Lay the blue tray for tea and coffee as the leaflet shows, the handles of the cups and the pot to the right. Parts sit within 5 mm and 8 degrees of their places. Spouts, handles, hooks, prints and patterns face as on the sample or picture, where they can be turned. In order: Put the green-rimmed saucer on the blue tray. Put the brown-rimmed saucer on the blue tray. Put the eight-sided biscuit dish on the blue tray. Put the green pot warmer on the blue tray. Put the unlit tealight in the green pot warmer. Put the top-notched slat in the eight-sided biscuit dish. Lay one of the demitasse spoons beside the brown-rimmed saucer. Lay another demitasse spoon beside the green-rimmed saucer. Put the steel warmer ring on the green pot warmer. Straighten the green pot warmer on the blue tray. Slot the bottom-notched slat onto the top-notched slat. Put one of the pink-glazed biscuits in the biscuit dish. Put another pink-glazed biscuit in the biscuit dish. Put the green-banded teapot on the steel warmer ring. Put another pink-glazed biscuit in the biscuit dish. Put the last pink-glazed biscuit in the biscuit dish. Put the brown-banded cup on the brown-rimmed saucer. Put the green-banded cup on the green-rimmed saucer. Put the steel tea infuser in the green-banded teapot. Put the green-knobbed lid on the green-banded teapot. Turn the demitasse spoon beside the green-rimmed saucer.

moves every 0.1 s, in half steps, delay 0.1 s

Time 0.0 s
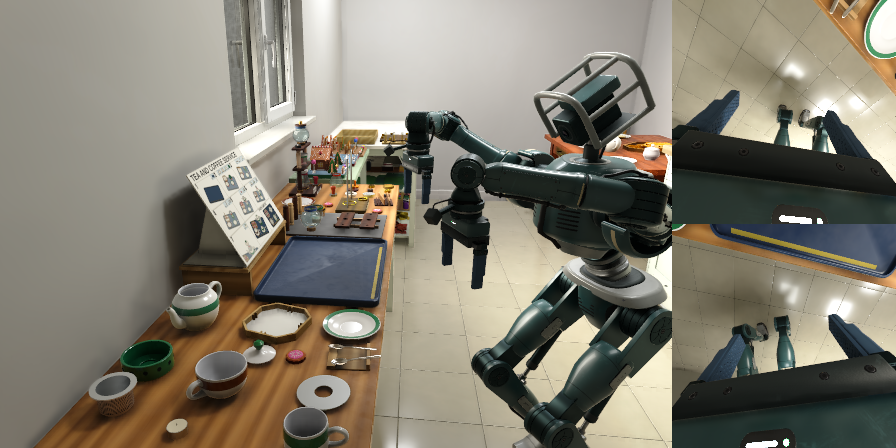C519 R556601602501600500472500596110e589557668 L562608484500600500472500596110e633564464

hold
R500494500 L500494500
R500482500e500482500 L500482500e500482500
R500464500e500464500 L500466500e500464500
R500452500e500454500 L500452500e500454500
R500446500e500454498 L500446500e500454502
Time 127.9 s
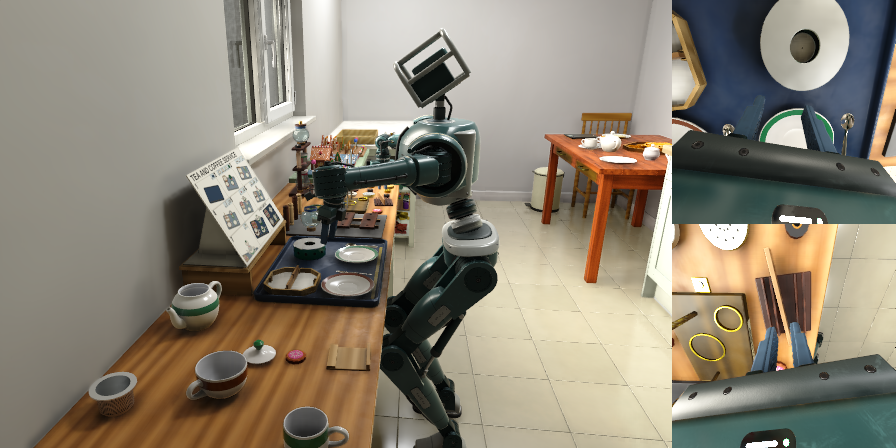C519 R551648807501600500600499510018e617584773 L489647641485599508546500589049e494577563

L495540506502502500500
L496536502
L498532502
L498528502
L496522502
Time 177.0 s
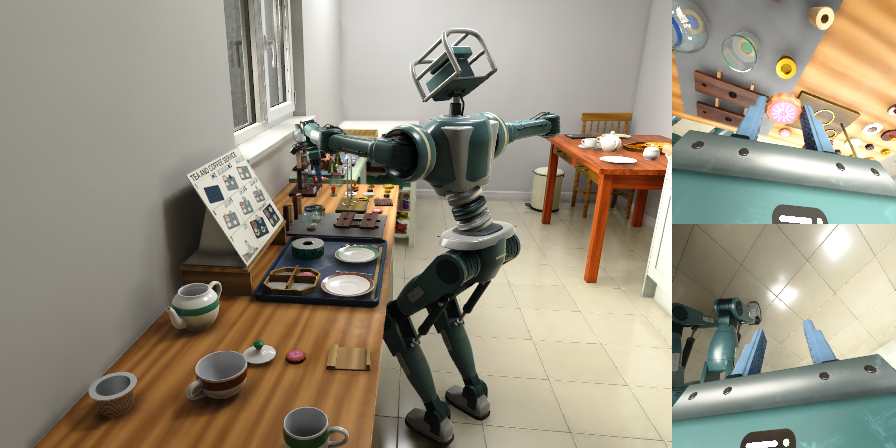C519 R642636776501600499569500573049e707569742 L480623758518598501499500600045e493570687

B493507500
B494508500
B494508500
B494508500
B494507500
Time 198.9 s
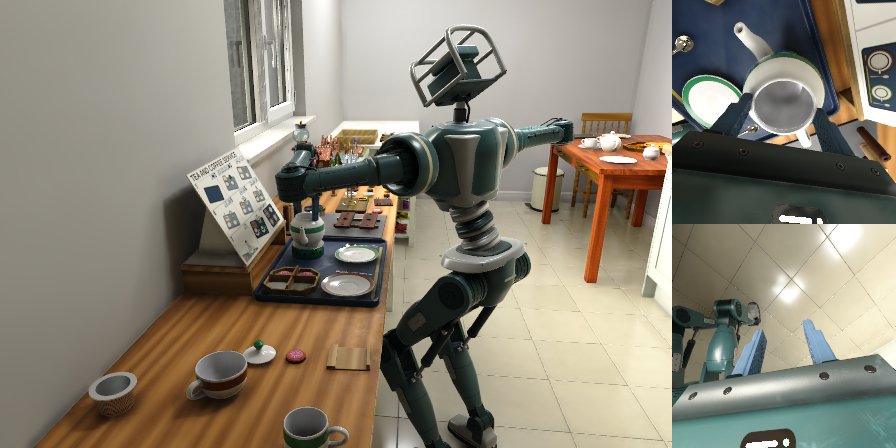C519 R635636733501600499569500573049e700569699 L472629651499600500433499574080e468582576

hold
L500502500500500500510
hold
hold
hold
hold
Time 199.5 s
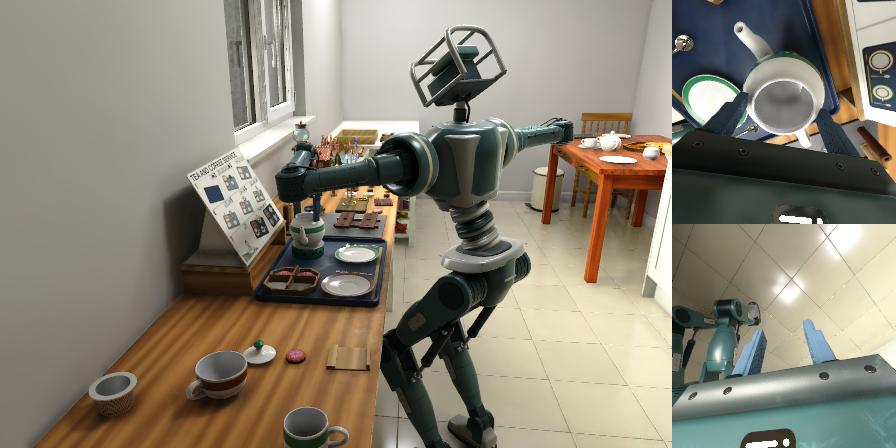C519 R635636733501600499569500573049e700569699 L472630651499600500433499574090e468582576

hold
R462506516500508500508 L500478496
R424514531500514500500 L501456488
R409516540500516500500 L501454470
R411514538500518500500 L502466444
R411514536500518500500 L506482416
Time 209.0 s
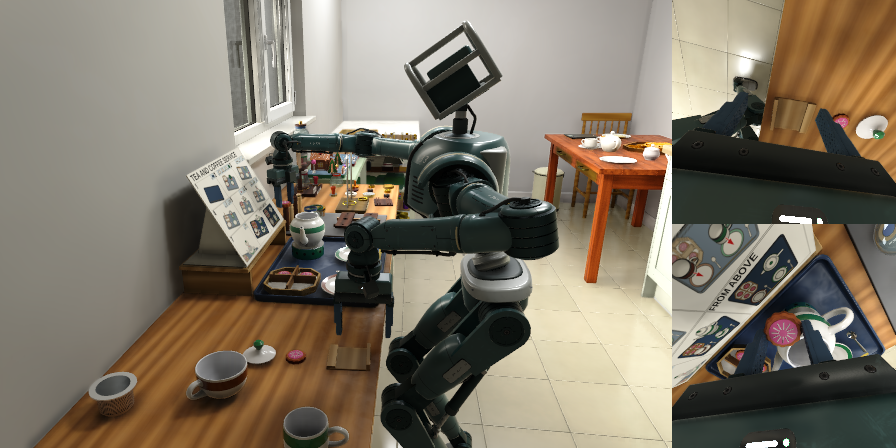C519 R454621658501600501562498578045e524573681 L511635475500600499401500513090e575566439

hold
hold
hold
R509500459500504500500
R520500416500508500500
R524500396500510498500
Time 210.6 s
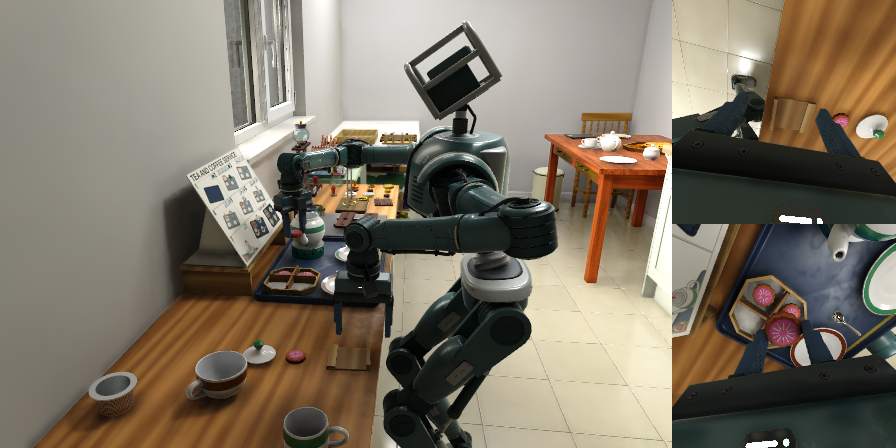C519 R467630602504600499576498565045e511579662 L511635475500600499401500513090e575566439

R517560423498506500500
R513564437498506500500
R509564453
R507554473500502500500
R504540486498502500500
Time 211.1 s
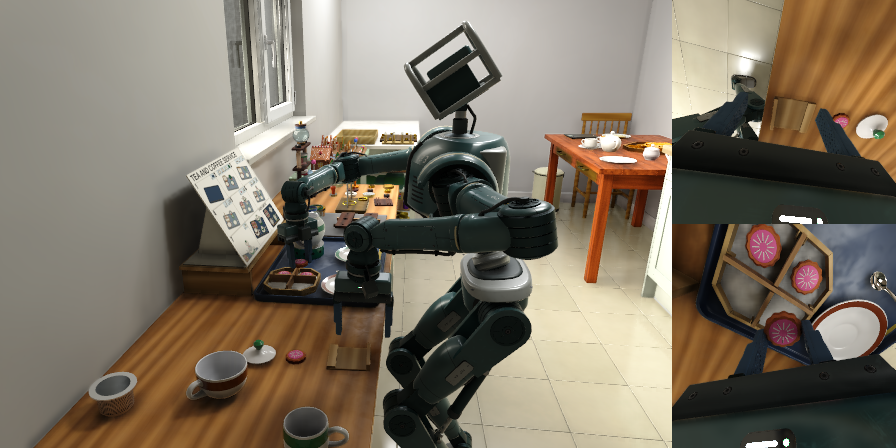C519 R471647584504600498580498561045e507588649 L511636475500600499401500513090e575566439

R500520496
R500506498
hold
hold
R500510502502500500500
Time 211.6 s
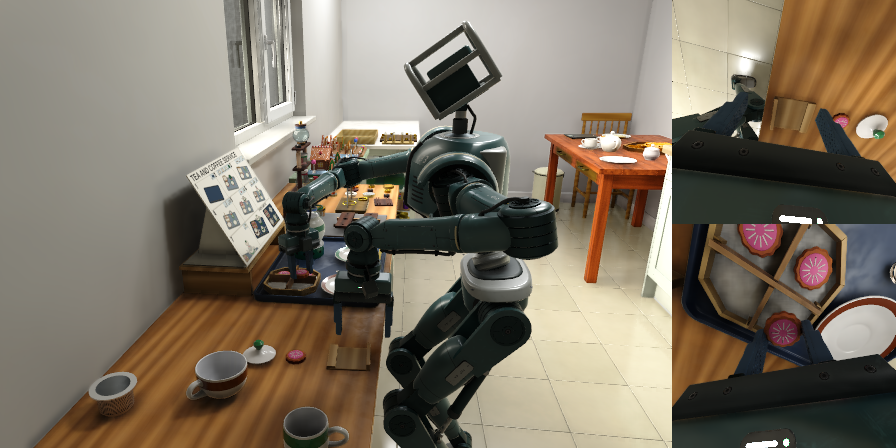C519 R472652582504600498580498560045e507591647 L511636475500600499401500513090e575566439

R500522502
R500530502
R500532500
R500530500
R500526500
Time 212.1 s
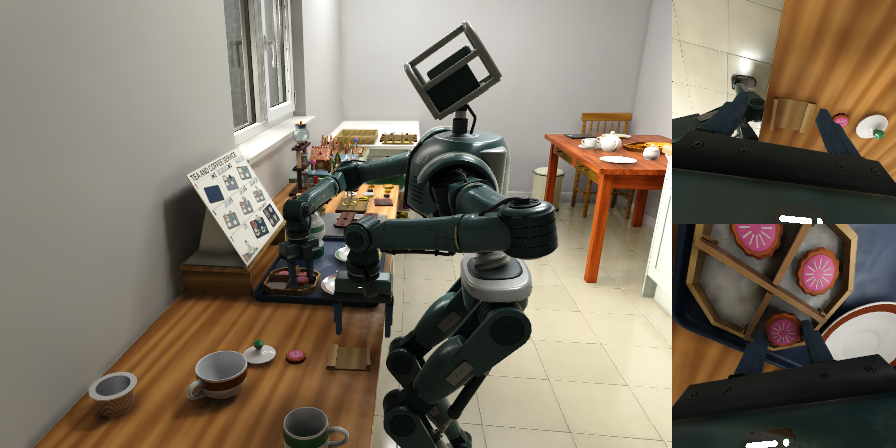C519 R472659582504600498580497560045e508593647 L511636475500600499401500513090e575566439

R500520500
R500514500
R500506500
R500502500
hold
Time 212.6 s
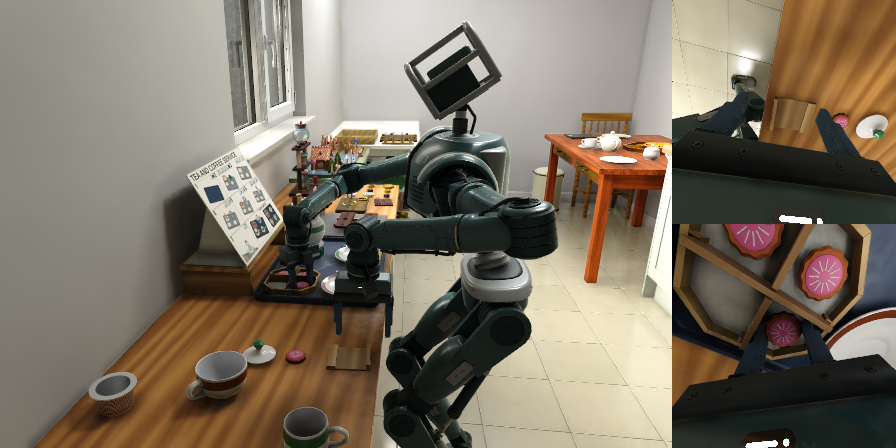C519 R472662582504600498580498560046e508595646 L511636475500600499401500513090e575566439

hold
R500500500500500500504
hold
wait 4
R500474500 L476510513500514500468
R502446500 L455518527500528500500
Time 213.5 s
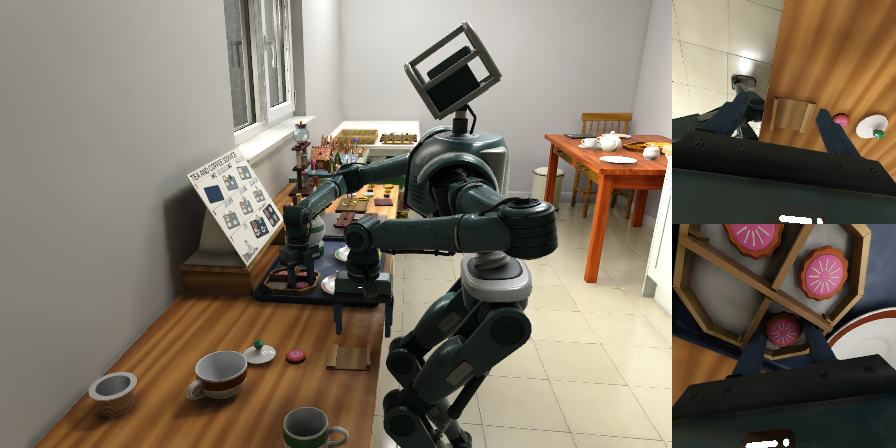C519 R472662582504600498580498560050e508595646 L511636475500600499401500513090e575566439

R504430504 L444522532500534500500
R509430513 L446522530500534500500
R522442535 L446522530500534500500
R538458555 L446520532500532500500
R550476574 L446520532500532502500
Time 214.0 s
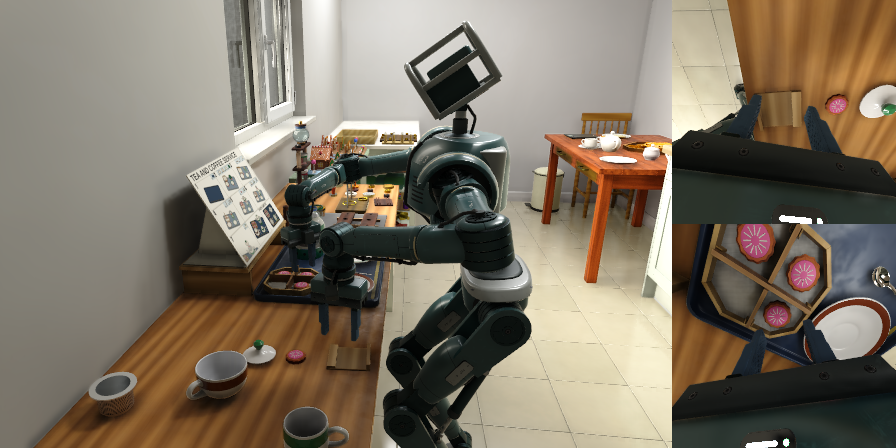C519 R474646585504600498580498560050e508588652 L497641482500600500409500541058e555572438

R559488583502500500500 L446520532500534502500
R562492588 L446520532500534500500
R562494590500500500500 L446520532500534500500
R562494590500500500500 L446522530500532500500
R562494590 L448524528500530502500
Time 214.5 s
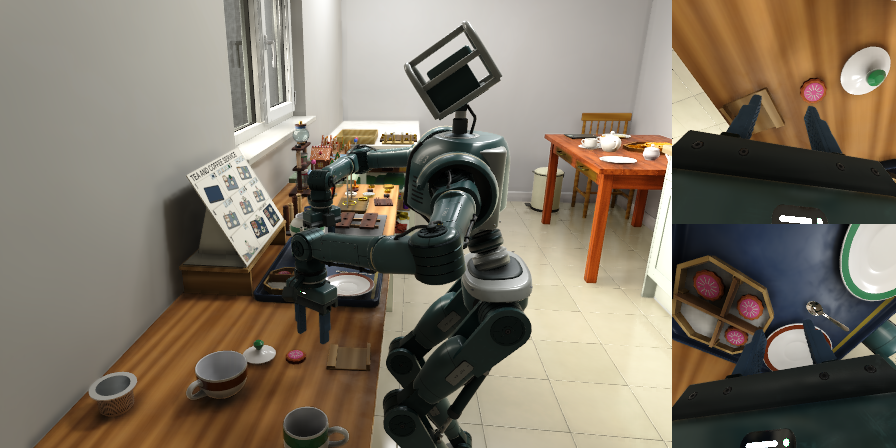C519 R489642607503600499580498560050e520585676 L482647491500600500426500567058e538579443

R562494590 L457524525500528502500
R562496590502500500500 L468522518500522500500
R562496590 L481512510500512500500
R562494590 L494504503
R562492590
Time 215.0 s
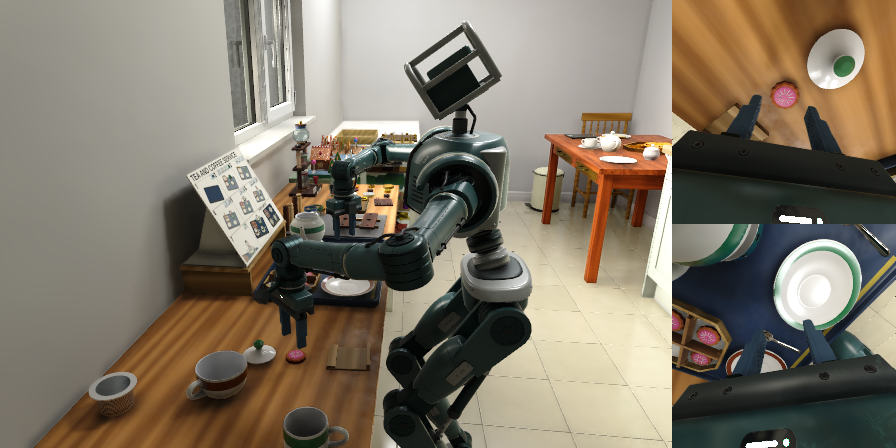C519 R506640632502600499580499560050e544583696 L472652496500600499443501582058e527584448

R562492590
R560494589502500500500 L500500500
R560494589
R560494591
R560494591
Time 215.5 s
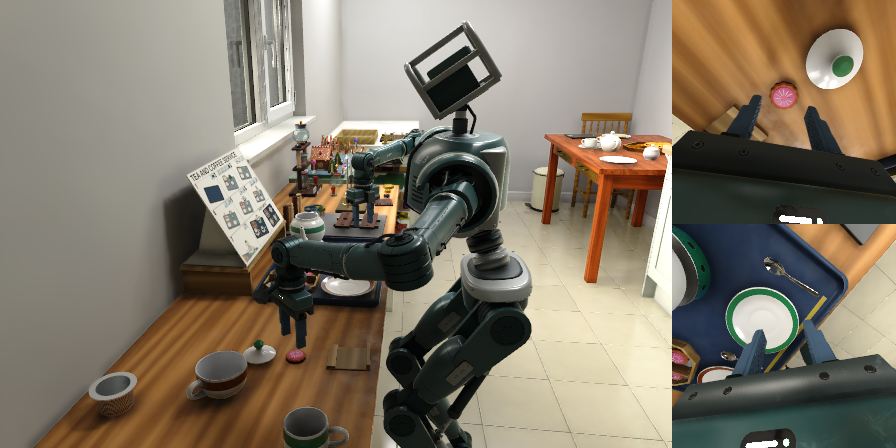C519 R523638656502600500580499560050e577577706 L472652496500600500443500582058e527584448

R562492590
R563492586502500500500e616478473
R554494573502500502500e594486469
R542496557e565490473
R522498533
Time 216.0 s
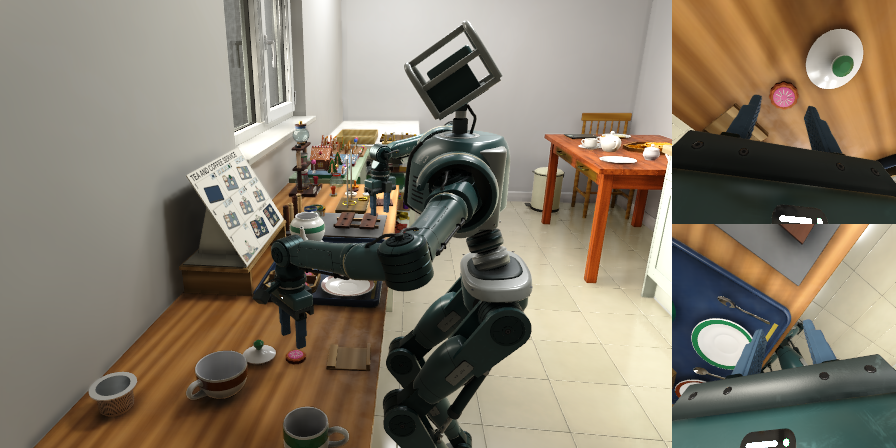C519 R538636679501600500580500560050e609570701 L472652496500600500443500582058e527584448

R507500511
hold
hold
L500514500
L500528502
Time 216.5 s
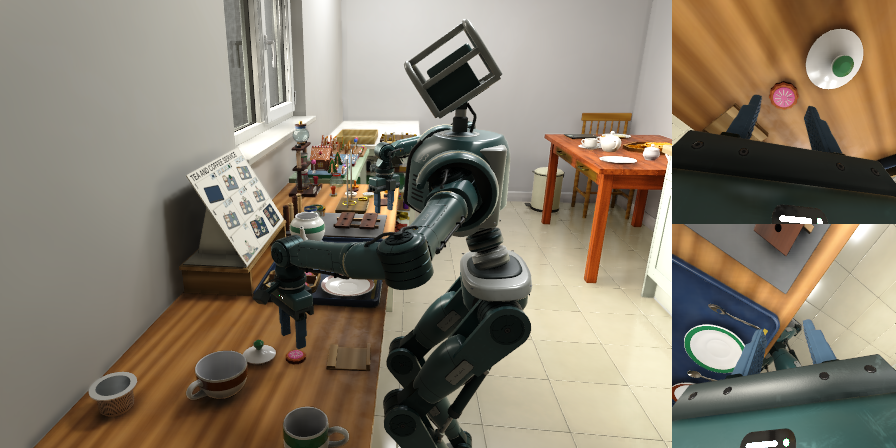C519 R541636683501600500580499560050e613569699 L472652496500600500443500582058e527583448

L500538500
L500538500
L502532500500502500500
L500526500
L500520500
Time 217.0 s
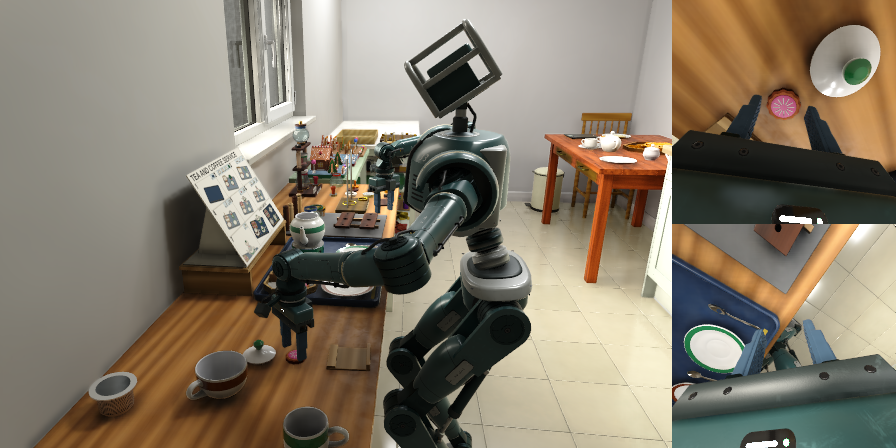C519 R541636683501600500580499560050e613569699 L472661497500600500443500582058e526586449

L500516500
L500510500
hold
hold
hold
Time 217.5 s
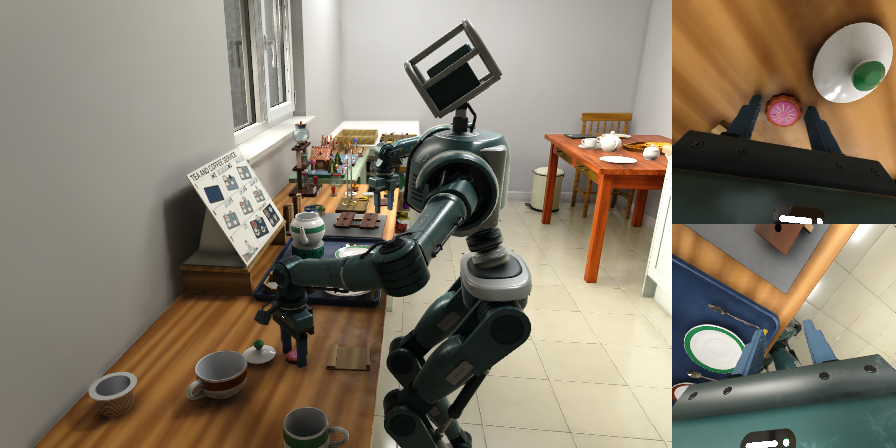C519 R541636683501600500580499560050e613569699 L472665497500600500443500582058e525587450

L500498500500500500490
hold
hold
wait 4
L500500500500500500497
hold
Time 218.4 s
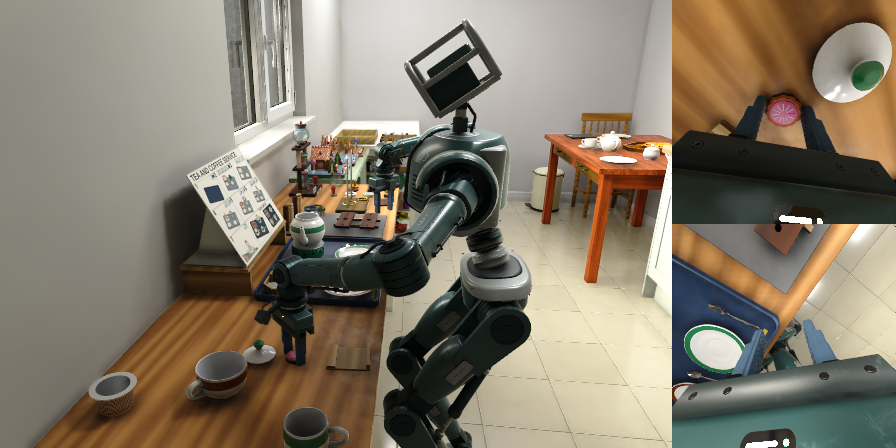C519 R541636683501600500580499560050e613569699 L472664497500600500443500582047e525587450

hold
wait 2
L500476504
L497452510
L493446529
L490456553500498500500
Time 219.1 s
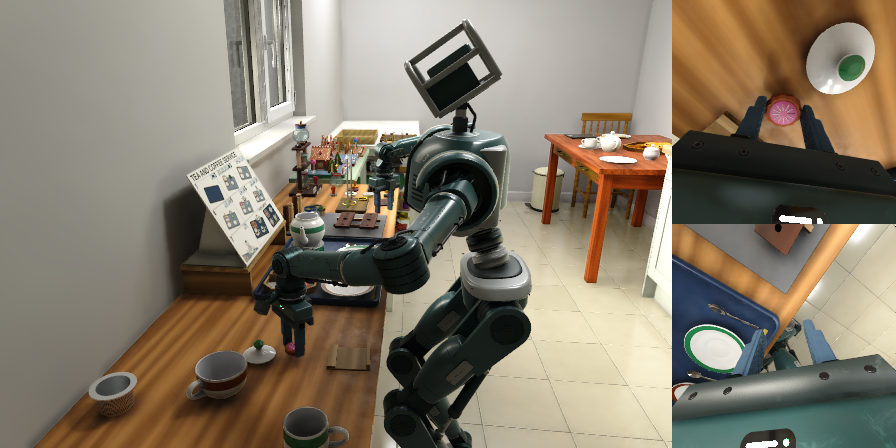C519 R541636683501600500580499560050e613569699 L472658498500600499443500582045e526586449

L483470581e448502534
L479482596
L478490604
L478492606500498500500
L478494606
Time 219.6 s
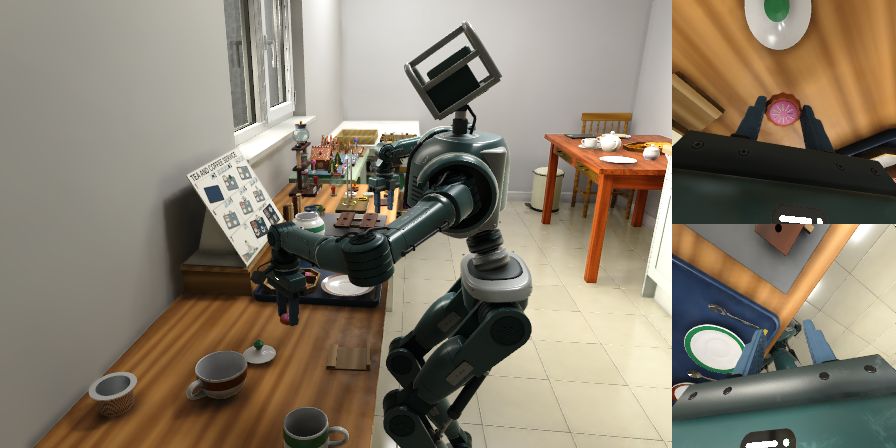C519 R541636683501600500580499560050e613570699 L466652522500600499442500582045e512587460

L478494606502498500500
L478492606
L476492606
L476492606500498500500
L478494606
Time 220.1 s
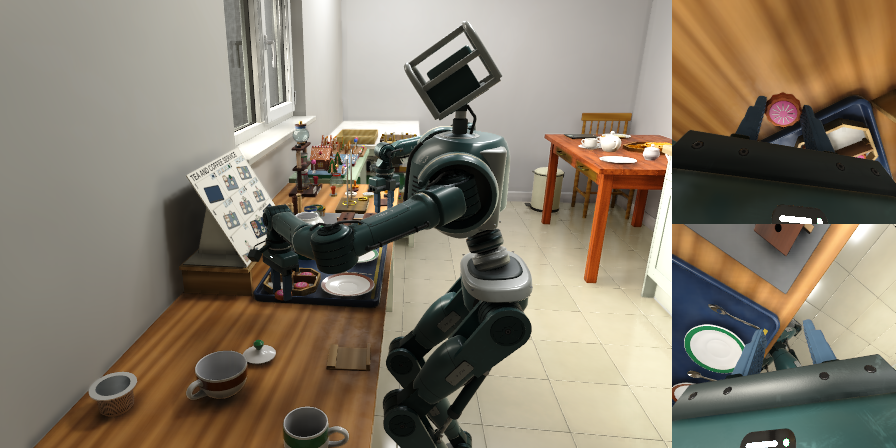C519 R541636683501600500580499560050e613570699 L460650550500600500441500581045e496591482

L478492606
L478492604
L479496596
L482502583
L487510557502498502500
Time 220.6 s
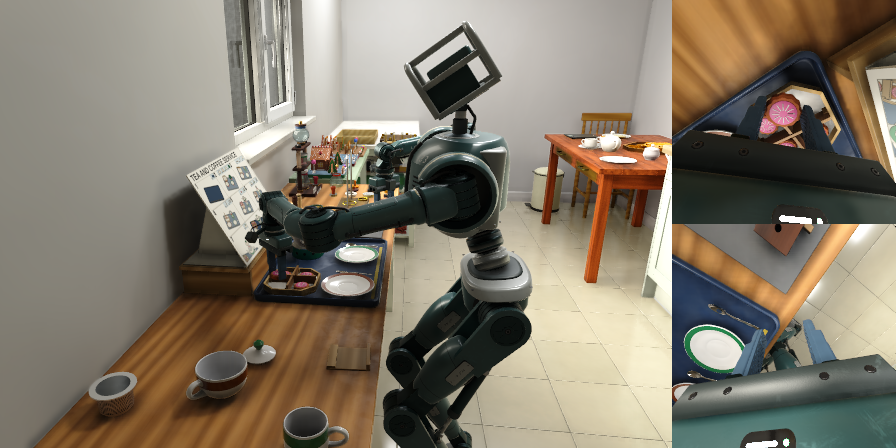C519 R541636683501600500580499560050e613570699 L454649578501600500441501580045e489591509

L492514531
L497510512
L500504502500500500500
hold
hold
L500510500502500498500
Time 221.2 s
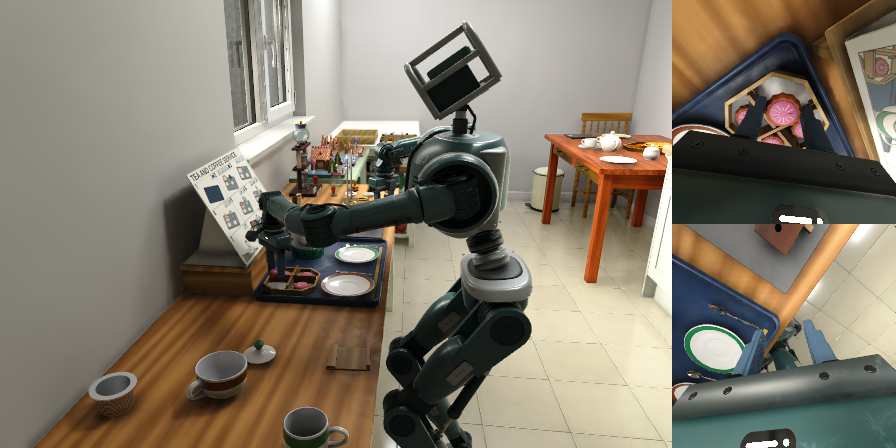C519 R541636683501600500580499560050e613570699 L452651584500600500440500580045e489591518

L500522500502500496500
L500530500502500496500
L500532500
L500530500
L500526500
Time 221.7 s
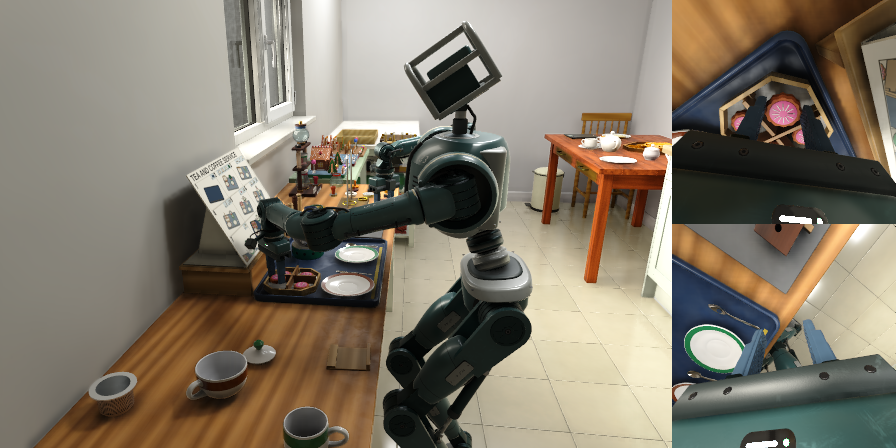C519 R541636683501600500580499560050e613570699 L452656584503600502440500580045e489594519

L500520500
L500514500
L500508500
hold
hold
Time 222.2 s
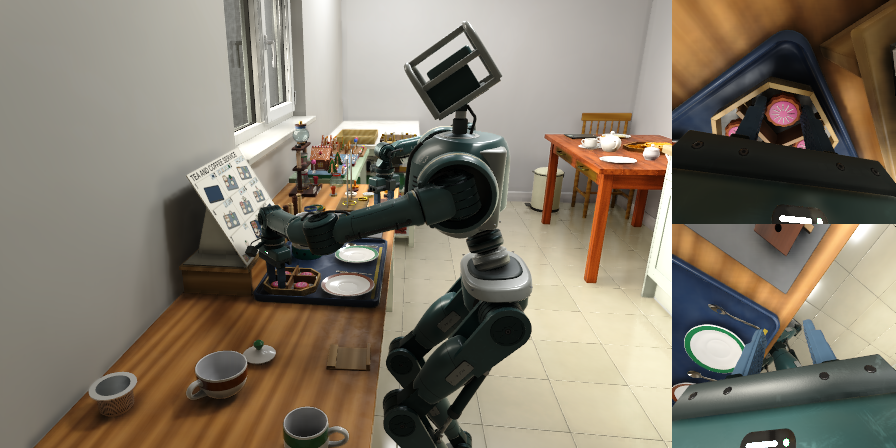C519 R541636683501600500580499560050e613570699 L452661584502600502440500580046e490596520

L500502500500500500504
hold
hold
hold
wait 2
L500474500
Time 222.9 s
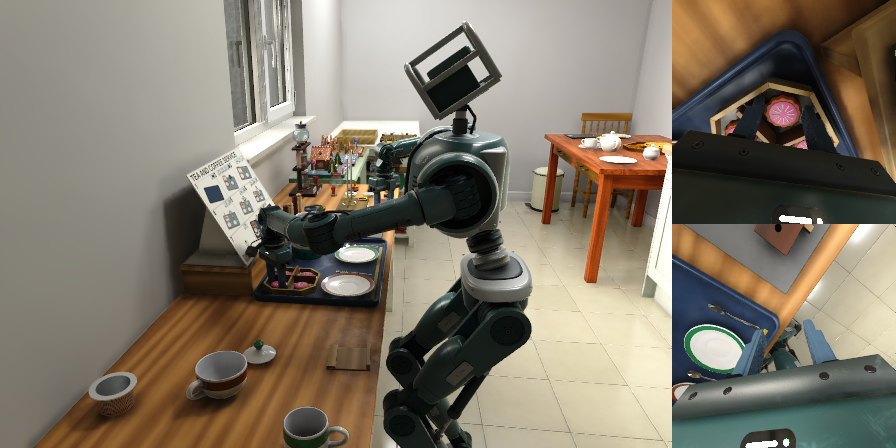C519 R541636683501600500580499560050e613570699 L452661584502600502440500580049e490596520

L500446500
L498426496
L499422490500500500540
L495424471500496500540
L491432453500494500540
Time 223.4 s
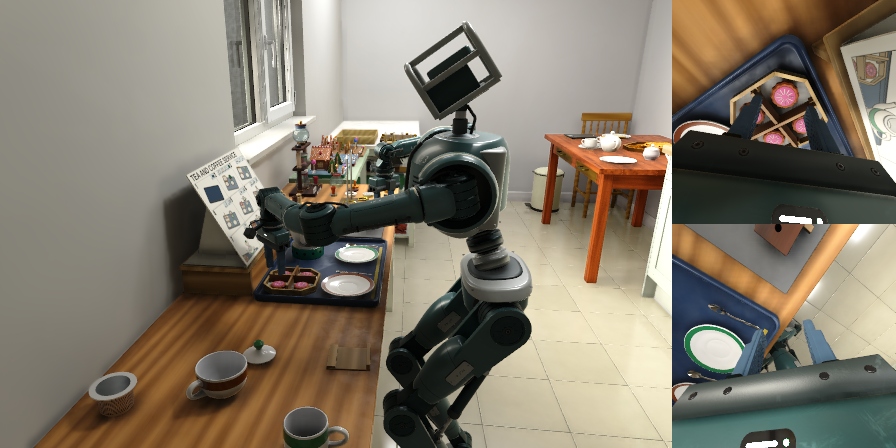C519 R541636683501600500580499560050e613570699 L452645582502600502439500580060e488590517

L490452428500490498540
L488472412500486500536
L485488402498486500500
L484498397498486500500
L484504395500486500500
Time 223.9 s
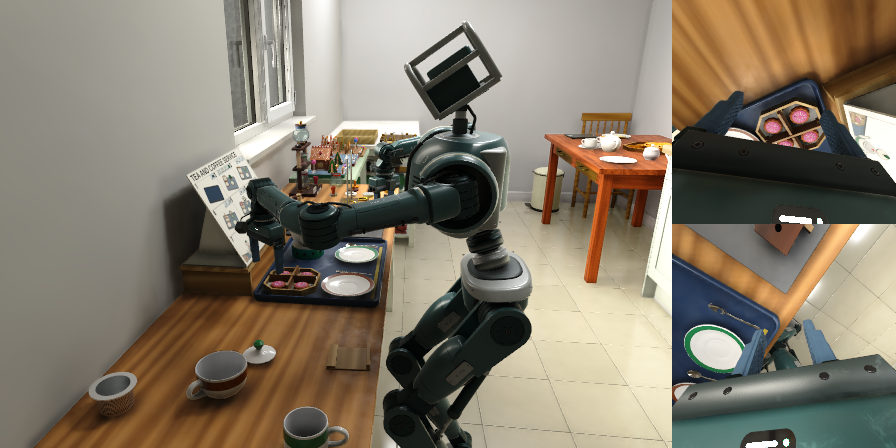C519 R541636683501600500580499560050e613570699 L449636560502600502431500573105e489585499

L484506393500486500500
L486506396498484500500
L486508396498484500500
L484508395498486500500
L484506393500486500500
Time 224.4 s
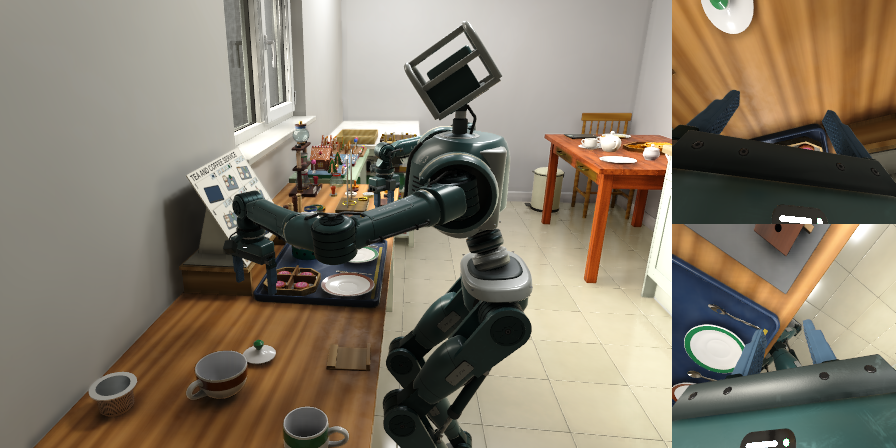C519 R541636683501600500580499560050e613570699 L445638532501600501422500562110e496585479

L484506395500484500500
L484506395498484500500
L486506396498486500500
L486506396498486502500
L484506395500486502500
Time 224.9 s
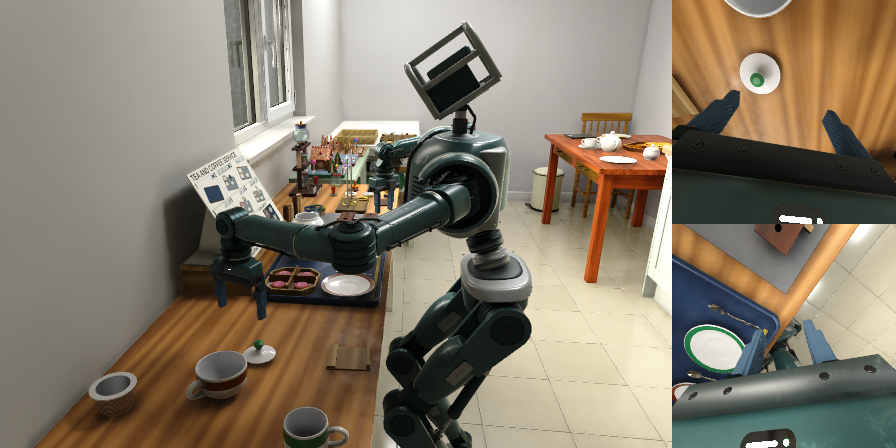C519 R541636683501600500580499560050e613570699 L442639503501600501414500551110e505584466

L484506395500484500500
L484506395498484500500
L485508400498486500500
L488508414498488500500
L492508433498490502500
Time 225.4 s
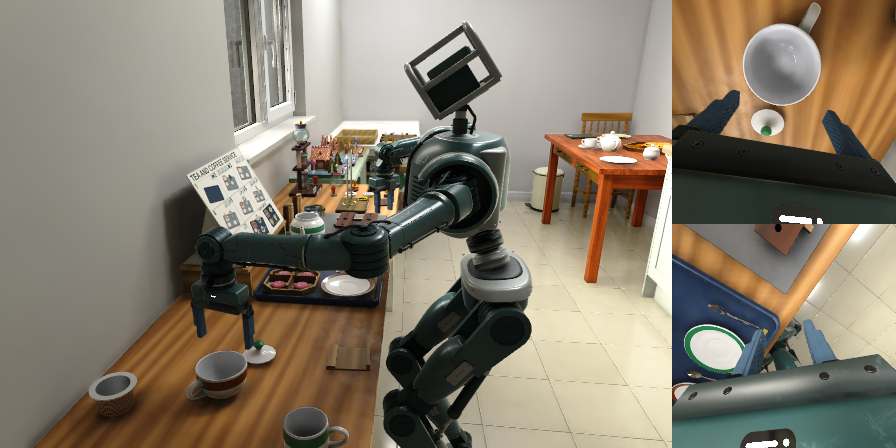C519 R541636683501600500580499560050e613570699 L438641476501600501408500538110e510583460

L494504461
hold
L498500502500500500500
hold
hold
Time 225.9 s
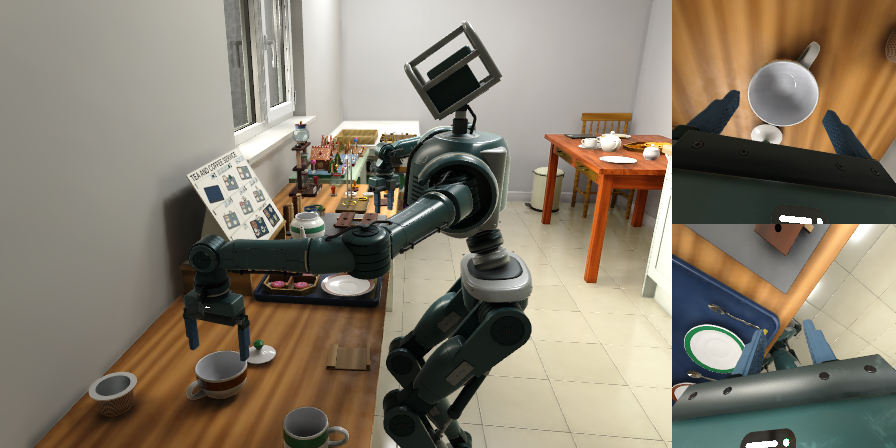C519 R541636683501600500580499560050e613570699 L437642469500600500406500535110e511583460

L502514500
L502530500
L502540500
L500538500
L500534500
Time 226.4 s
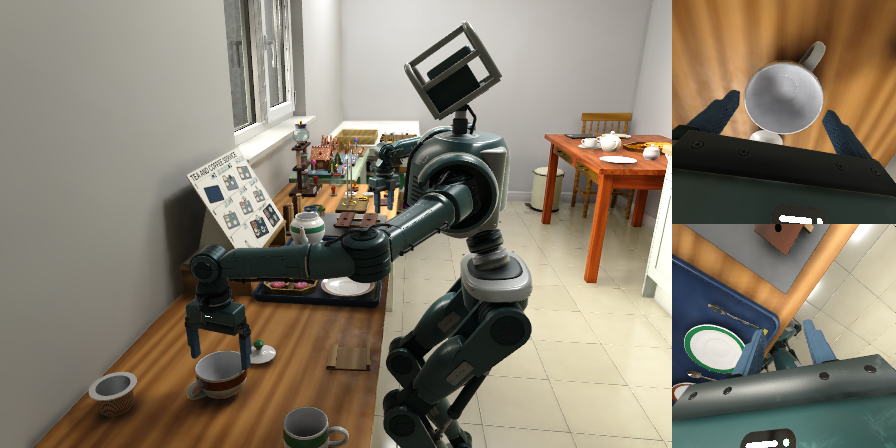C519 R541636683501600500580499560050e613570699 L437648469500600500406500535110e511585460

L500528500
L500522500
L500516500
L500508500
hold
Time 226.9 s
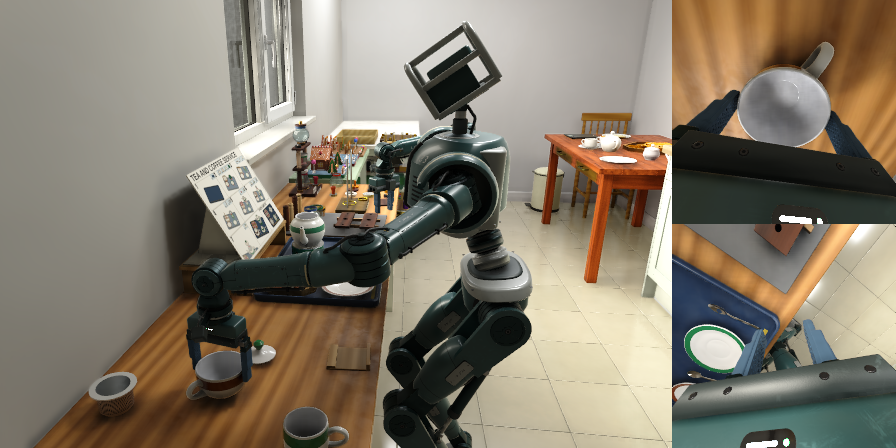C519 R541636683501600500580499560050e613570699 L437654469500600500406500535110e511588461

hold
L500500500500500500484
hold
hold
hold
hold
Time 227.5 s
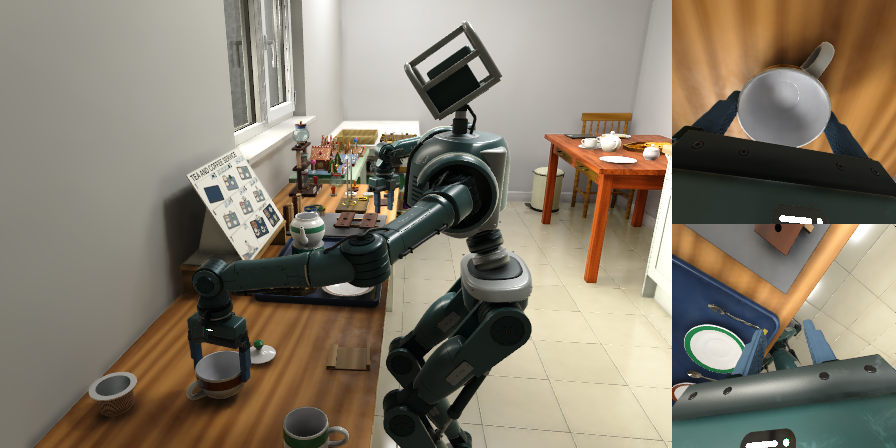C519 R541636683501600500580499560050e613570699 L437654469500600500406500535103e511588461

hold
L502474502
L503448506500504500500
L510436517500512500500
L519442530500520500500
L527456545500530500500
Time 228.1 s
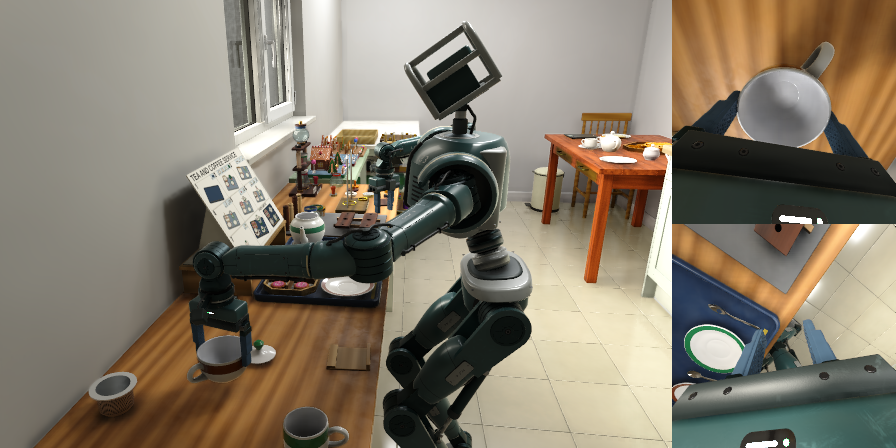C519 R541636683501600500580499560050e613570699 L439645472500600500409500541103e512585459

L534470554500536500500
L535480560500538500500
L535484560502538500500
L535490560502538498500
L538494559500538498500e500492498
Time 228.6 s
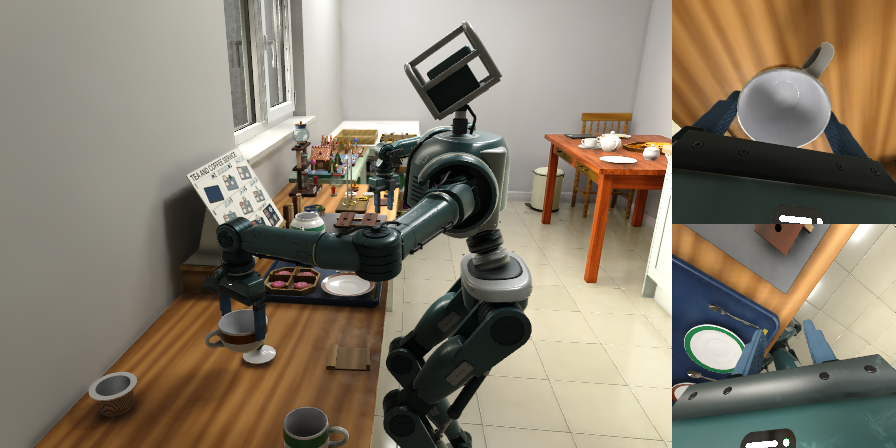C519 R541636683501600500580499560050e613570699 L448638487500600500428500569103e516583456

Re500492500 L538496559500538500500
L536498558500538500500
L536500558500538500500
L535500560500540500500
L536498558500540500500
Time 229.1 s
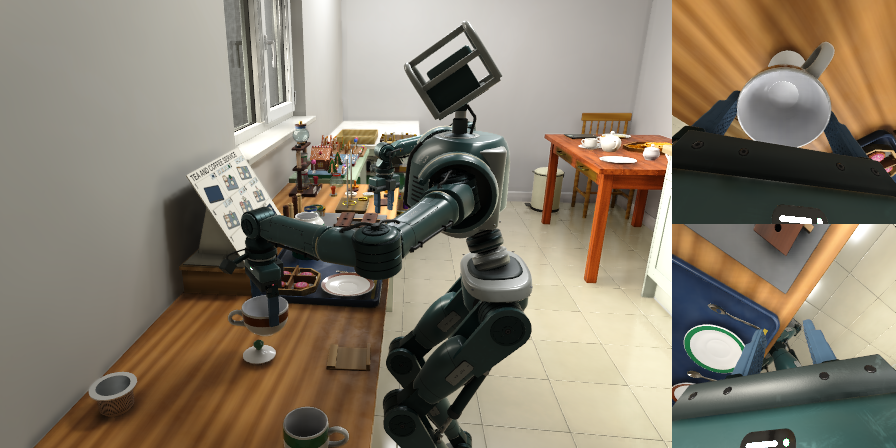C519 R541636683501600500580499560050e613569699 L457638503500600500457500590103e515582456

L536498558500538500500
L535500560500538500500
L535500560500538498500
L538502559500538498500
L538502559500538500500
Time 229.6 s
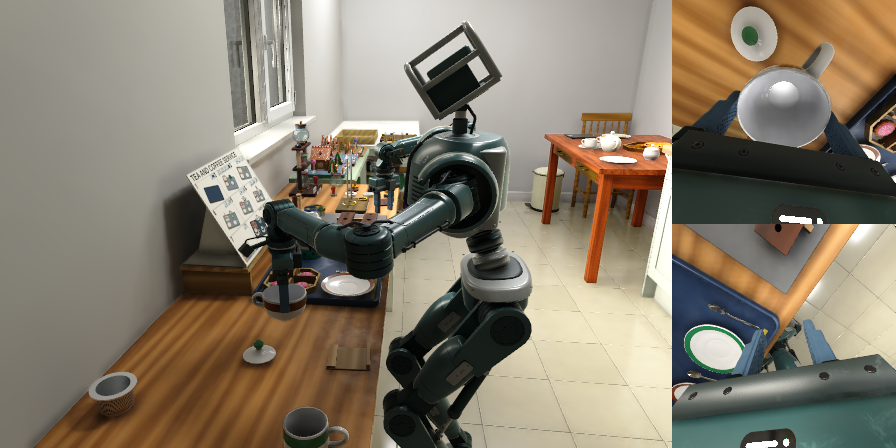C519 R541636683501600500580499560050e613569699 L467638519500600500492501600103e512583459

L535502560502538500500
L535502560502538500500
L536502558500538500500
L536502558500538500500
L535502560500538500500
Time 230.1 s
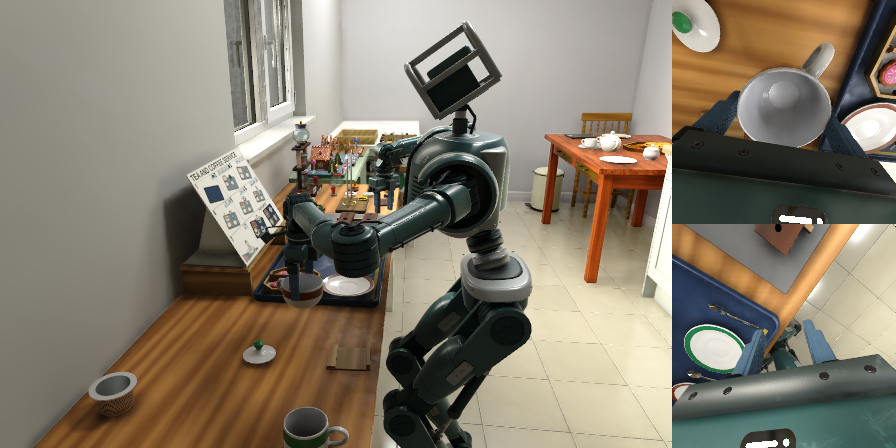C519 R541636683501600500580499560050e613569699 L476639535500600500528500596103e506585465

L535502560500538500500
L536502558500540500500
L536502558500538500500
L538502559502538500500
L537500561502538500500
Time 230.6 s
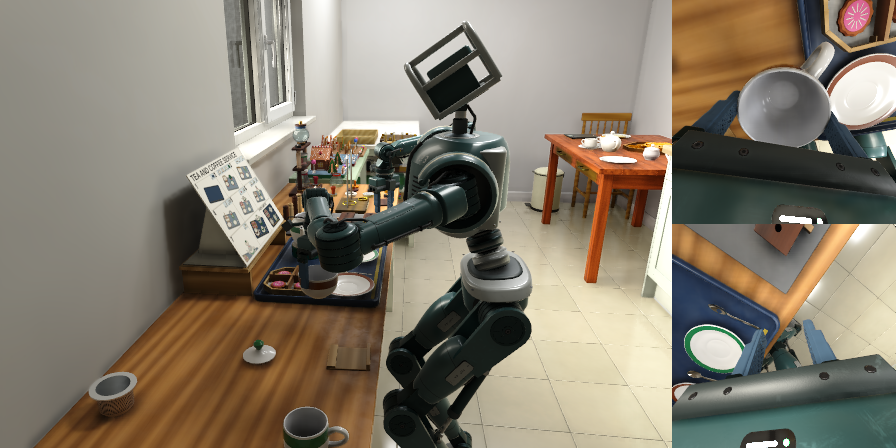C519 R541636683501600500580499560050e613569699 L486640551500600500560500580103e499587476

L535500560500538500500
L535502560500538500500
L536502558500538500500
L536502558500538500500
L536502558500538500500
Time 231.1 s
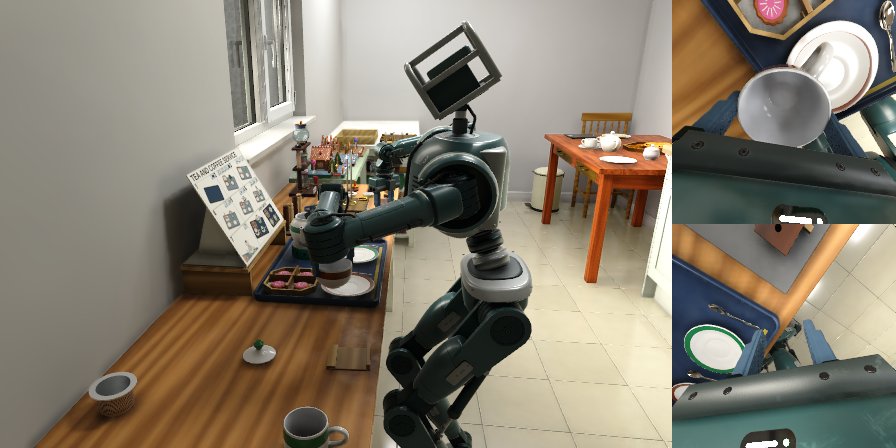C519 R541636683501600500580499560050e613569699 L495641567500600500585500553103e492589491

L536502558500538500500
L532506554502536500500
L527510547502530500500
L520514533500522500500
L512516519500512500500
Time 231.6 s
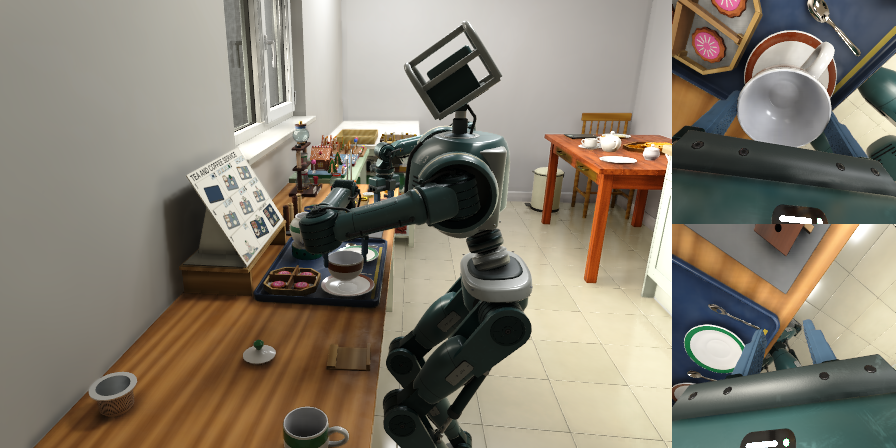C519 R541636683501600500580499560050e613569699 L504643582500600500597500524103e489590507

L505510509
hold
hold
L500508498502502500500
L500518498
L502524498502500500500
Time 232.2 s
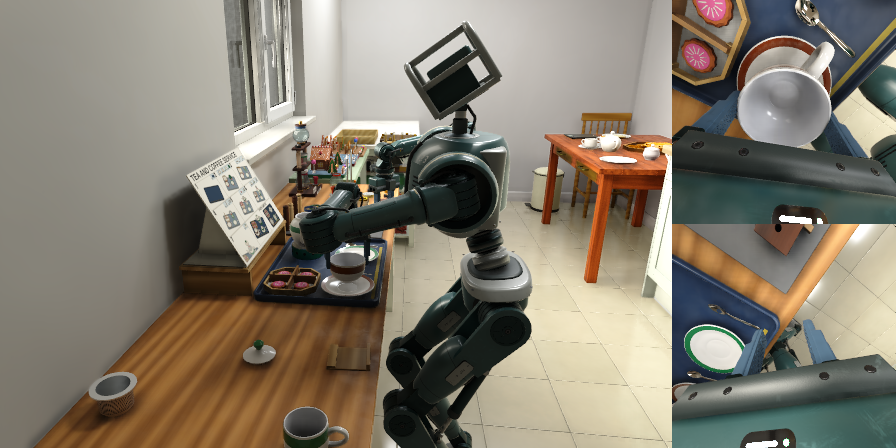C519 R541636683501600500580499560050e613569699 L504645583499600501598500520103e489592510

L500522500
L500516500
L500512500
hold
hold
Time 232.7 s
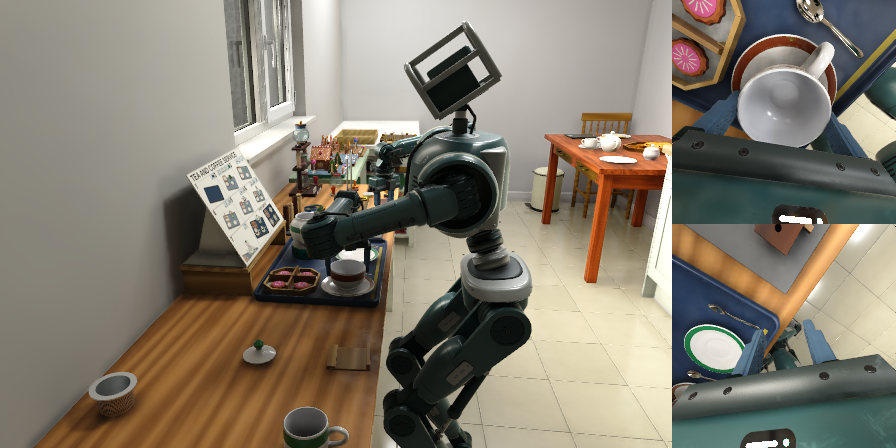C519 R541636683501600500580499560050e613569699 L505651583499600501598500520103e490595509

hold
L500502500500500500510
hold
hold
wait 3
L500472500
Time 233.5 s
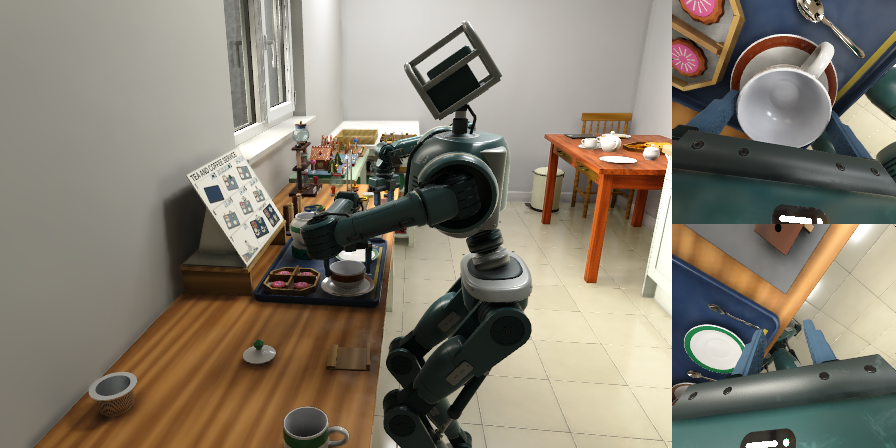C519 R541636683501600500580499560050e613569699 L505651583499600501598500520110e490595509

L500446500
L499432494500498500500
L496434481500494500487
L491452457500484500500
L490474430500476500500
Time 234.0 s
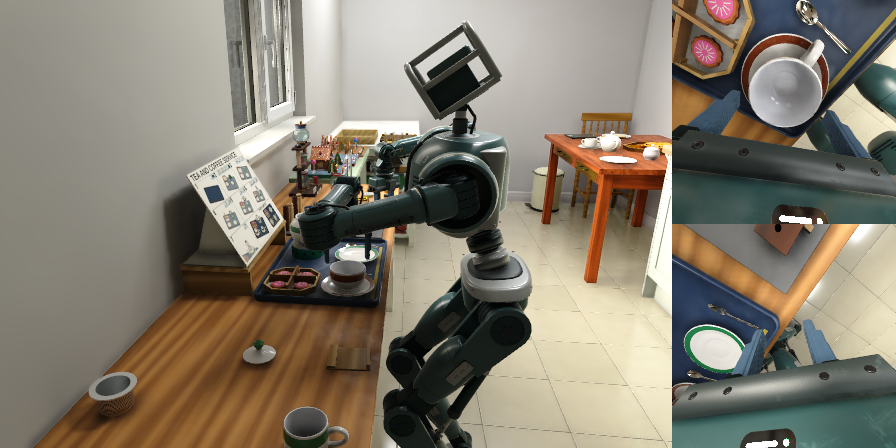C519 R541636683501600500580499560050e613569699 L504638581499600502598500522104e488588508

L486490410500468500500
L483500399500464498500
L484506393498462498500
L484508391498462500500
L484506393498462500500
